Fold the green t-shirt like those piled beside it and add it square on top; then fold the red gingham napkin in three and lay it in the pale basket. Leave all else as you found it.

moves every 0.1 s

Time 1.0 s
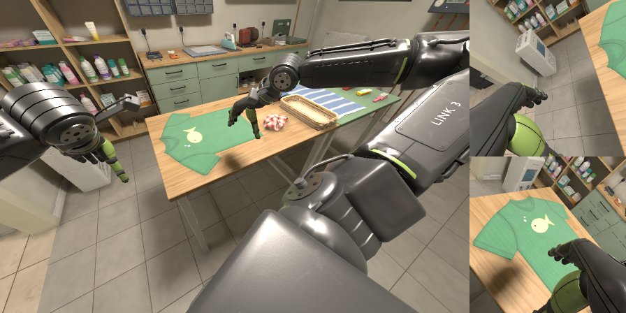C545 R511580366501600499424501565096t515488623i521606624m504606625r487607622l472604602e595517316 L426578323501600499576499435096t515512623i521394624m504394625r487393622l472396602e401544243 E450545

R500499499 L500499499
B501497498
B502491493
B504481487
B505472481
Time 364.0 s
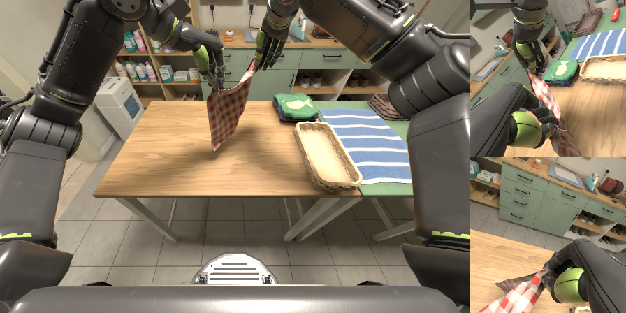C550 R521548387476597507526500597000t515553620i521559626m504555625r488551622l473552609e580529312 L493549354520598501433514427000t515456623i522448626m508449627r487453621l472451609e413552311 E500550

hold
hold
R502499499 L503499498500499500500e500498500
R504500499500499500500 L506500497499498500500e502497501
R507500499500498500500 L510500497499498500500e504499502
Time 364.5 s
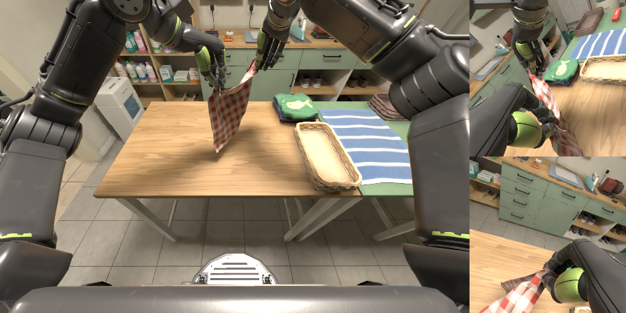C550 R521549387476597506525500597000t515553620i521559626m504555625r488551622l473552609e581530312 L494550354520598501435514426000t515456623i522448626m508449627r487453621l472451609e413552311 E500550

R509500499499498500500 L513501496499498499500i497520490e508500504
R510501500499498500500 L516501495499497499500e509497504
R510502500499497499500 L516502495499496500500e509498504
R511502499499497499500 L516502495499496499500
R511500499500497500500 L517501495499496499500
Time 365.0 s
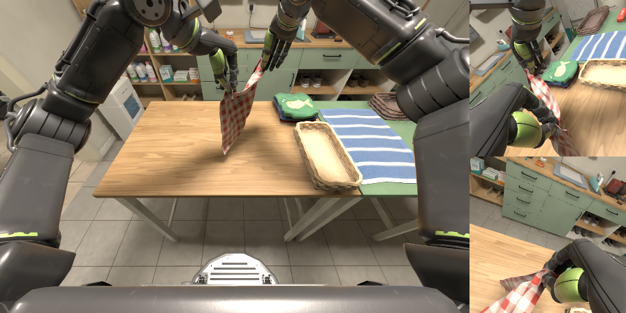C550 R527549387476597503520501598000t515553620i521559626m504555625r488551622l473552609e585531311 L502551352521598500439513422000t515456623i522448626m508449627r487453621l472451609e418550313 E500550

R510502499499497500500 L516502495499496499500
R510503499499497499500 L516502495499496499500
R510503499499497499500 L515503495499496499500
R509503499499497499500 L516503495499497499500
R509503499500497500500e507499497 L516503495499496499500
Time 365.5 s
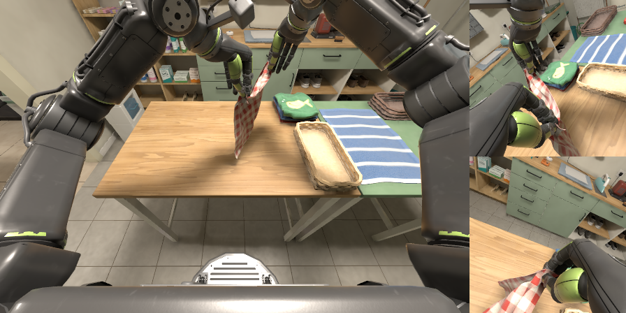C550 R532552387477597500514503599000t515553620i521559626m504555625r488551622l473552609e588533310 L511553350522598499445512417000t515456623i522448626m508449627r487453621l472451609e424550315 E500550

R510502499500497500500e507499497 L515503495499496499500
R510502499499497499500e505502498 L515503495499496499500
R509503499499497499500e504505500 L515503495498496499500
R508504499 L515503495499496499500
R508504498500497500500 L515504495499496499500
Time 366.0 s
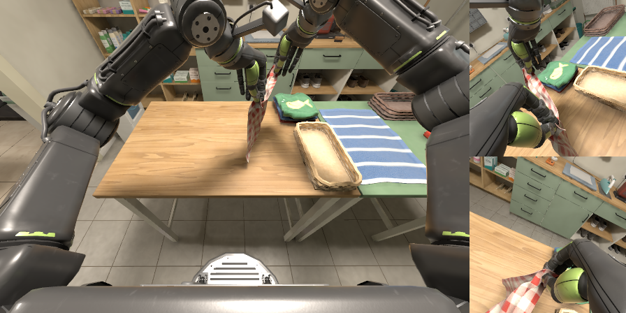C550 R537554387478597498510504599000t515553620i521559626m504555625r488551622l473552609e592534309 L520555348524597499452510413000t515456623i522448626m508449627r487453621l472451609e430550317 E500550

R508504498499496499500 L515505495499497499500
R508504498499497499500 L514505495499496499500
R507505497500497499500 L514505495499496498500
R507505497500497500500 L514505495499496498500
R507505497499498500500 L513505495499497499500
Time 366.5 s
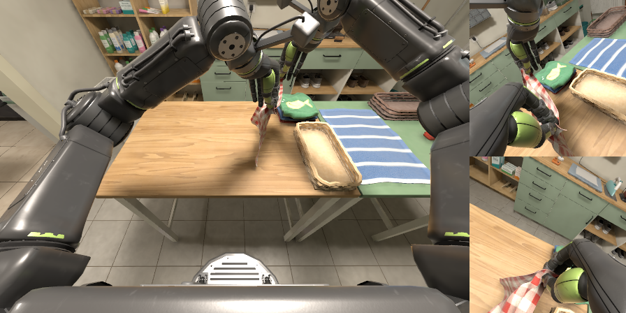C550 R542557386479598496503505600000t515553619i521559626m504555625r488551622l473552609e596537308 L528559345526597498459510409000t515456623i522448626m508449627r487453621l472451609e437550319 E500550

R506504498499498499500 L511504495499497499500
R503503498500498499500 L508503496
R502502498500498500500 L505503497500498499500
R499502499 L501503499
R497504499 L497504500
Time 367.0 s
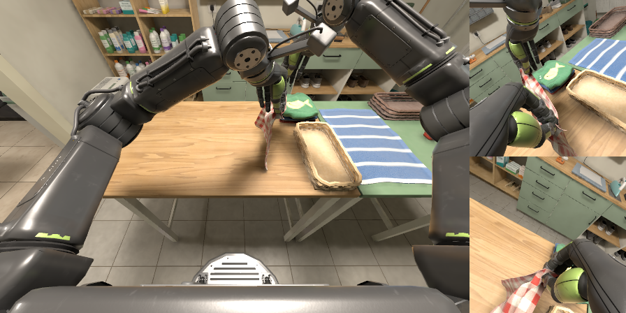C550 R544560386479598495500505600000t515553619i521559626m504555625r488551622l473552609e598538307 L533561344527596499463509408000t515456623i522448626m508449627r487453621l472451609e440551319 E500550

R494507500 L493506500
R492509501 L492508500
R489509501 L490509501
R489508501 L489509502
R493504500 L493505501
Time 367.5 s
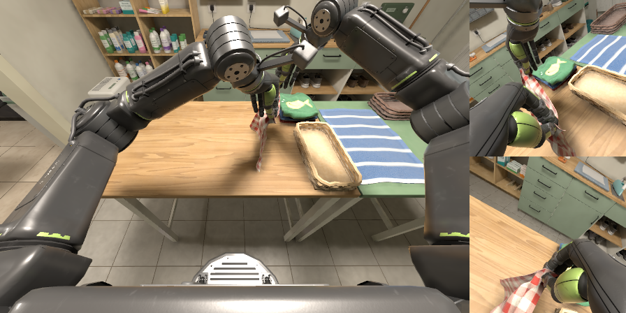C550 R540565387479598495500506600000t515553619i521559626m504555625r488551622l473552609e596541308 L529566345527596499463509408000t515456623i522448626m508449627r487453621l472451609e436555318 E500550

hold
hold
R500499499
hold
R497500500 L497500499
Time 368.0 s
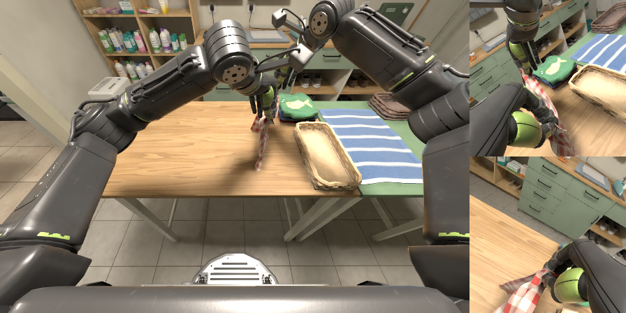C550 R540565387479598495500506600000t515553619i521559626m504555625r488551622l473552609e596541309 L528566345527596499463509408000t515456623i522448626m508449627r487453621l472451609e436556318 E500550

R492503501 L492502501
R487505502 L487505502
R485506502 L485506503
R485506502 L484506503e484503496
R486506503 L485506502e485503496
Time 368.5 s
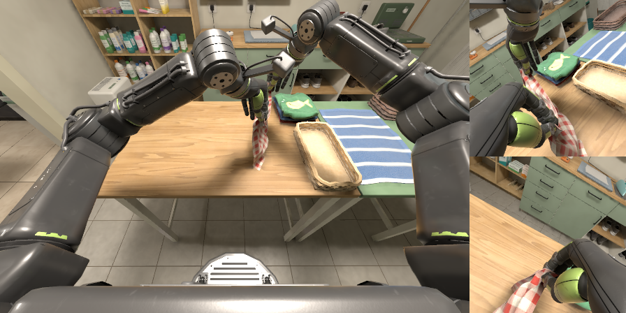C550 R534569389479598494500506600000t515553619i521559626m504555625r488551622l473552609e592542311 L522570347527596499463509408000t515456623i522448626m508449627r487453621l472451609e430558317 E500550

R486506503 L486507502
R486508502 L487509502
R487507502 L487507503
R487508502 L487508502
R488508502 L487508502
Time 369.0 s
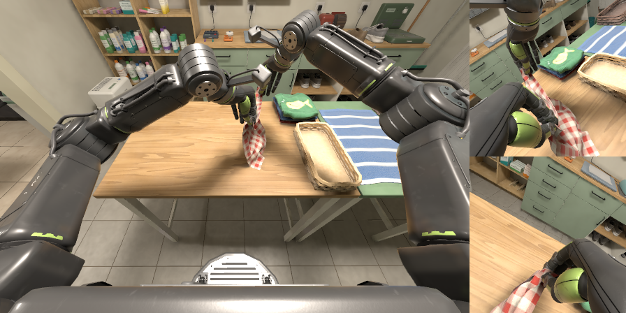C550 R527574391479598494500506600000t515553619i521559626m504555625r488551622l473552609e587544313 L515575349528596499463509408000t515456623i522448626m508449627r487453621l472451609e423562315 E500550

R487508502 L488509502
R488509502e492501502 L488509502
R488509502 L488508502
R488508502 L487509502500500501500
R488509501 L488509502
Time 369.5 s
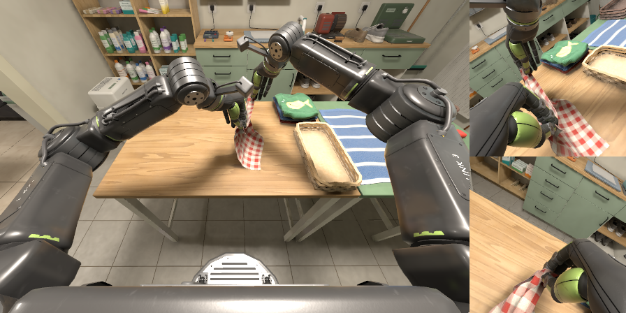C550 R520579392479598494500506600000t515553619i521559626m504555625r488551622l473552609e582545315 L508580350527596499462509408000t515456623i522448626m508449627r487453621l472451609e416566312 E500550

R488509502 L489509502500499501500
R489509502 L489509502501499502500
R489509502 L488509502501500503500
R489509502 L489509502501500503500
R488509502501500500500 L489509502501499503500
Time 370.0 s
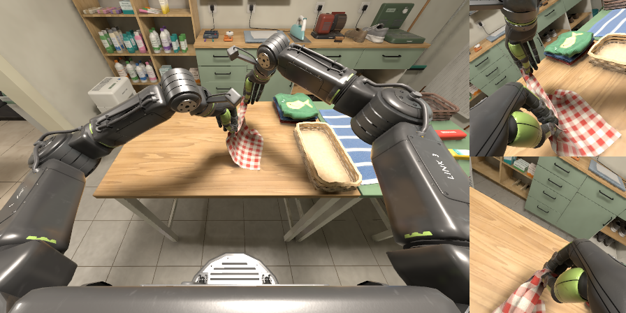C550 R514585394479598494500506600000t515553619i521559626m504555625r488551622l473552609e576548317 L502586352523597500463509408000t515456623i522448626m508449627r487453621l472451609e412568309 E500550

R488509502 L489509502501499503500
R489509501 L489509502501500503500
R489509502 L489509502501500502500
R489509502 L489509502501500502500
R489509502 L489509502
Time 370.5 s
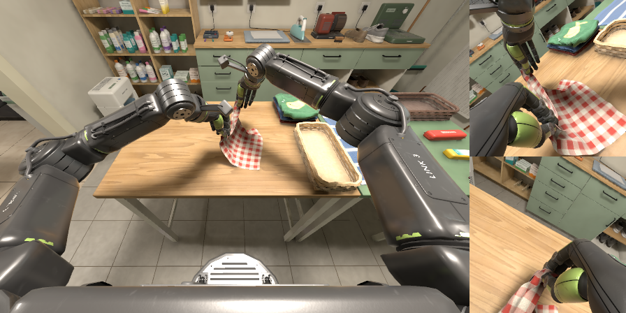C550 R508590396479598495500505600000t515553619i521559626m504555625r488551622l473552609e570551318 L496591354519598502462509408000t515456623i522448626m508449627r487453621l472451609e408570306 E500550

R489509501 L489509502501499502500
R489509502 L489509502
R489509502 L489509501500500501500
R490508501 L490508501500500501500
R492506501 L492506502
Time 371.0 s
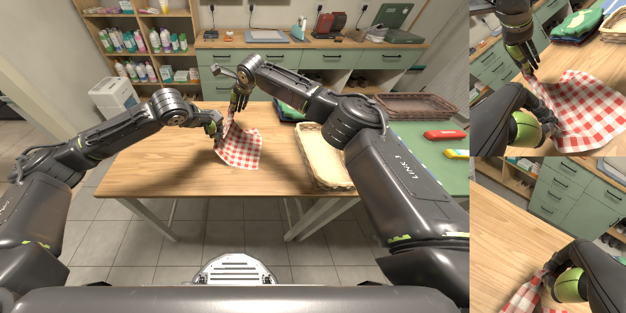C550 R501596397479598495500505600000t515553619i521559626m504555625r488551622l473552609e564553319 L489597356517599503463509408000t515456623i522448626m508449627r487453621l472451609e403572302 E500550

R494504501 L494505501
R496503500 L496503500500500501500
hold
L500499499
hold
L501499499
hold
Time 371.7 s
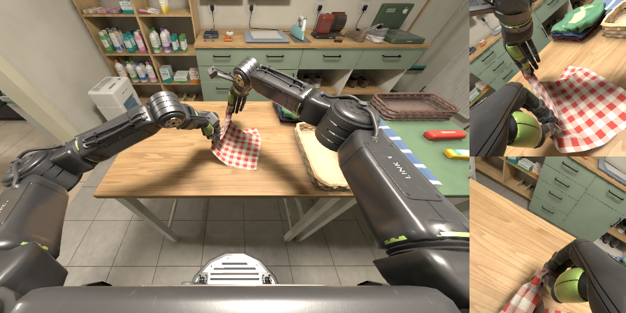C550 R499598398479598495500505600000t515553619i521559626m504555625r488551622l473552609e561554319 L487599356516599503462509408000t515456623i522448626m508449626r487453621l472451609e402573301 E500550

hold
R502499499 L502499499
hold
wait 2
R500495498501500500500 L500495499500500499500
R499492498502501500500 L498492499500500498500
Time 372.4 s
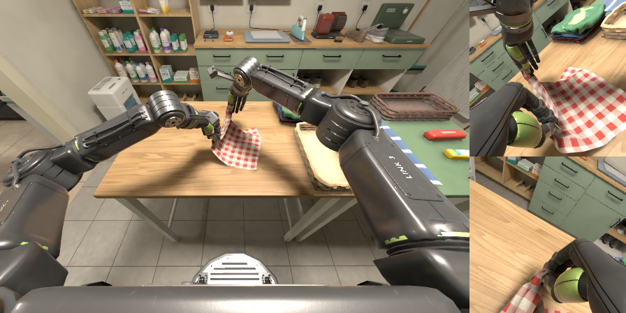C550 R499597398479598496500504600000t515553619i521559626m504555625r488551622l473552609e562554319 L487598356517598503462509408000t515456623i522448626m508449626r487453621l472451609e402573301 E500550

R497488498503502500500 L497488499499500497500
R496485497504502500500 L496486498498500497500
R495483497505502500500e501489500 L495483498498500496500e492492497
R495482497506502499500 L494482498499500496500
R494481497505502499500 L493481499499500496500
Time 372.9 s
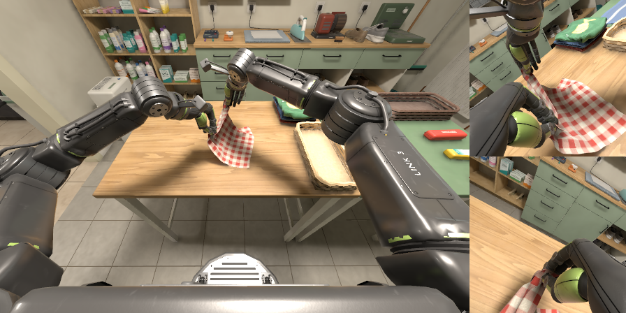C550 R496588398480598506504495600000t515553620i521559626m504555625r488551622l473552609e563549319 L485589356524597500463509408000t515456623i522448626m508449627r487453621l472451609e399569300 E500550

R494482497504502500500 L493482499498501497500
R493482498504502500500 L493482499499500498500
R493482498504501500500 L494482498
R493481498503501500500 L494482498499500499500
R493482498502501500500 L493482499
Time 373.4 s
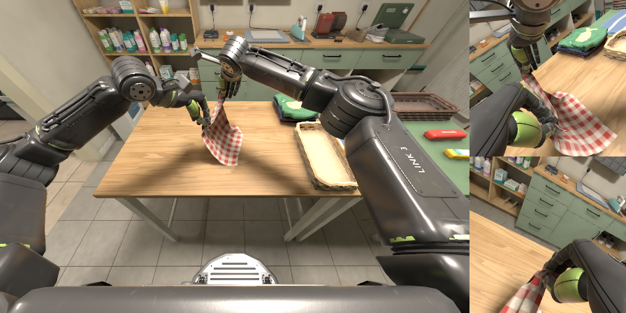C550 R492579397481597512507489599000t515553620i521559626m504555625r488551622l473552609e560545319 L480580356527596498463509408000t515456623i522448626m508449627r487453621l472451609e396565298 E500550

R493482499502500500500t504519488 L493482499500500500500
R493481499502500500500 L493482499
R493481498502500500500m501492496 L493481499
R493482499502501500500i499479491 L492482499
R492483499502501500500 L492483499
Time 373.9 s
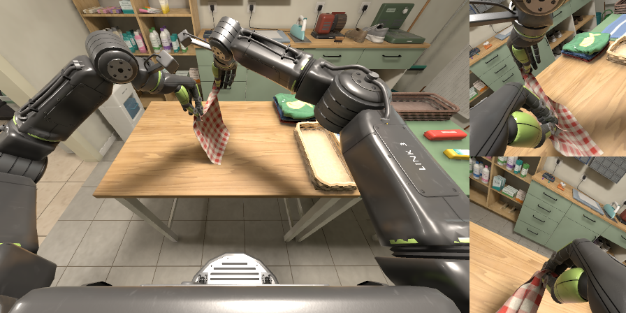C550 R487569397481597516508486599000t516553619i524558626m504555625r488551622l473552609e555540318 L476570356527596498463509408000t515456623i522448626m508449627r487453621l472451609e395561298 E500550

R491483498502500500500 L492482499
R492483499502500500500 L491483499
R491483499502501500500t504518489i495484493 L491484499
R490485499502501500500 L490485500
R489486500502501500500 L489486500
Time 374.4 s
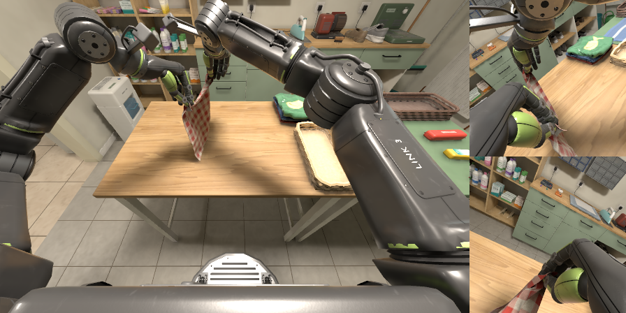C550 R482561398482596519509482598000t514554619i522555625m503555625r488551622l473552609e548536317 L470562356527596498463509408000t515456623i522448626m508449627r487453621l472451609e394557297 E500550

R489487501503501500500i497483492 L489487501
R490489501 L490489502
R493492502502501500500 L492492502
R495494501 L495494501
R498496500t506517490 L498496500
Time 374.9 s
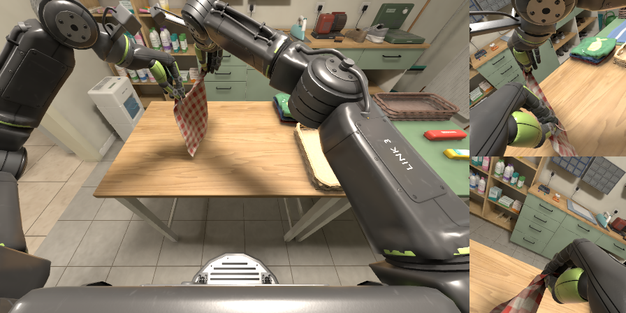C550 R477557399482596522510479597000t512555618i518557625m503557626r488551622l473552609e540534315 L465558358527596498463509408000t515456623i522448626m508449627r487453621l472451609e393556296 E500550

hold
hold
hold
hold
hold
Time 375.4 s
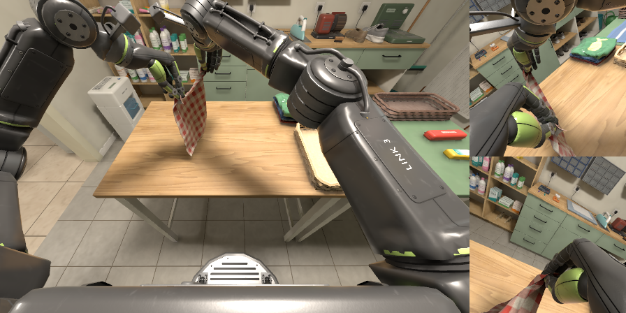C550 R477557399482596522510479597000t512555618i518558625m503557626r488551622l473552609e540534315 L465558358527596498463509408000t515456623i522448626m508449627r487453621l472451609e393555296 E500550

R502502499 L502502499
R503505498e502500501 L503505498
R505509498499500501500 L504508498e497502497
R507510498498500501500 L506510498
R508512497498500500500 L508511497
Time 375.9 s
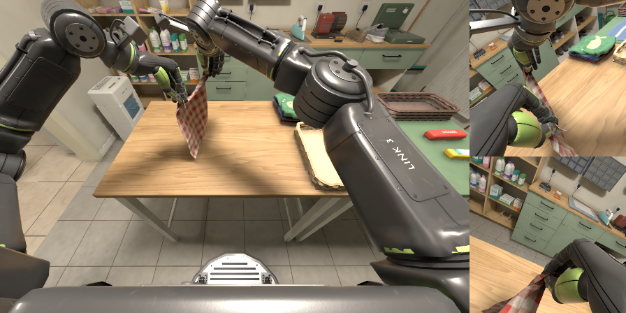C550 R478561399481596520510481598000t512555618i518558625m503557626r488551622l473552609e543535316 L467562357527596498463509408000t515456623i522448626m508449627r487453621l472451609e392556295 E500550

R509511497498500500500 L510511497
R511510496497500500500 L511510496
R514508496497500501500 L513508496
R515506495497501501500 L515507495
R516506495497501500500 L516506495
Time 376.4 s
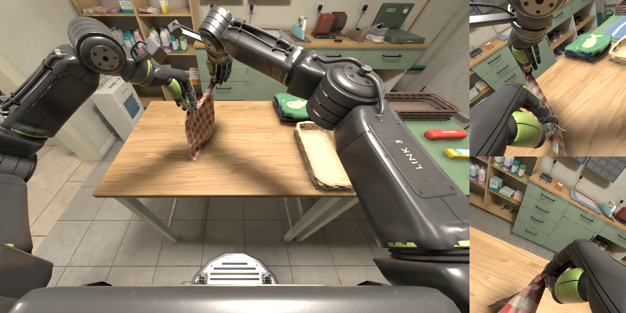C550 R485566397481597516511486598000t512555618i518558625m503557626r488551622l473552609e550537317 L473567355527596498463509408000t515456623i522448626m508449627r487453621l472451609e393559297 E500550

R516506495497501500500 L516506495
R516507495497501500500 L516507495
R515507496497500500500 L515507495
R514507496497500501500 L514507495
R514508496497501501500 L514508496
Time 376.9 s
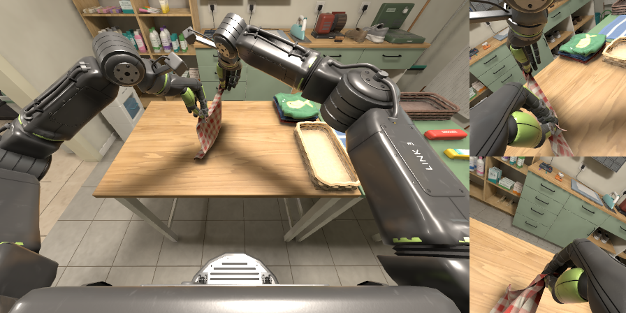C550 R493571395481598511513492599000t512555618i518558626m503557626r488551622l473552609e558540318 L481572353527596498463509408000t515456623i522448626m508449627r487453621l472451609e397561299 E500550

R514509496497501500500e511501500 L514509496
R513509496497500499500 L514509495
R514509496497500499500i502480491 L513510495
R514510496497500500500 L513510496
R513509496497500500500 L513509496
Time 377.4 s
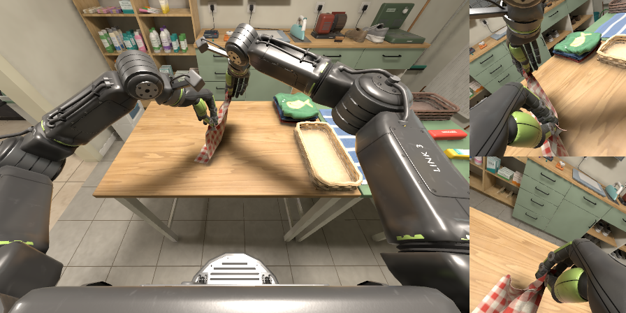C550 R499577393482598506513497599000t515555618i527552624m504558626r488551622l473552609e565542318 L487577352527596498463509408000t515456623i522448626m508449627r487453621l472451609e400563302 E500550

R513509496497501500500i493487494 L514509496
R513509496497501500500i492489495 L513509496
R513509496 L513510496
R513509496498500500500i495486494 L513509496
R513510496497500500500 L513509496501499501500
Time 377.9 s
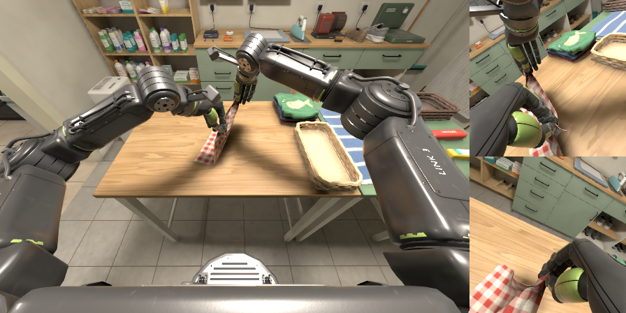C550 R506583391482598501514502599000t513556618i522554625m503558626r488551622l473552609e571545318 L495584350527596498463509408000t515456623i522448626m508449627r487453621l472451609e404567304 E500550

R513510496497501500500i497484493 L513510495501499502500
R513510496497501500500 L513510495501499502500
R513510496i499483492 L512510496501499502500
R512510496498500500500 L512510496501499502500
R512510496497500500500m502486493 L513510496501499502500
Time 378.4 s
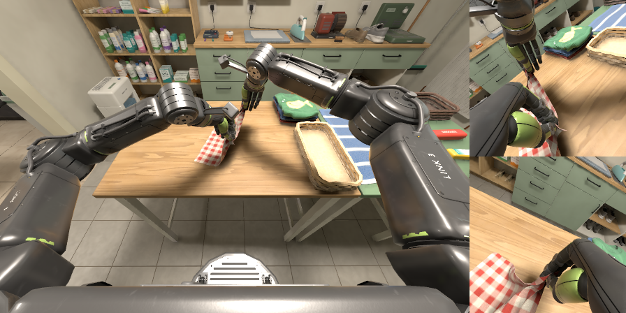C550 R513589389482598496515507599000t510556617i519555625m503560627r488551622l473552609e576548317 L501590348523597501464509407000t515456623i522448626m508449627r487453621l472451609e409569307 E500550

R512510496 L512510496501499502500
R513510496498500500500 L512510496501498502500
R512510496498501500500 L513510496500498503500
R512510496498501500500 L513510496500499502500
R512510496498500499500 L512510496501499502500e512501505
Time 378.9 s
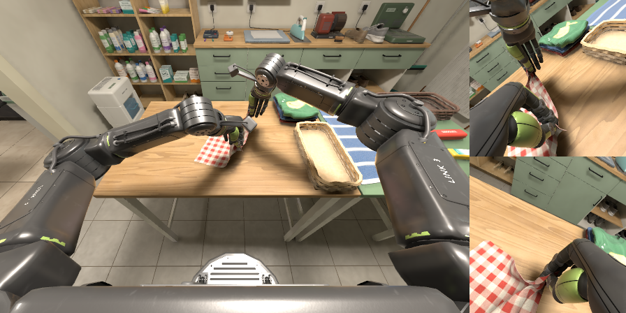C550 R520595388482598492516511598000t510556617i519555625m503560627r488551622l473552609e581551316 L508596346519598502466508406000t516456623i522448626m508449627r487453621l472451609e416572310 E500550

R512509496498500499500 L512510495501498503500
R512509496498501500500e507502498 L512509496501498503500
R512510496498501500500e507502498 L512510496501498502500
R512510497498500499500 L512510496501498502500
R511511496498500499500 L512510496500498503500
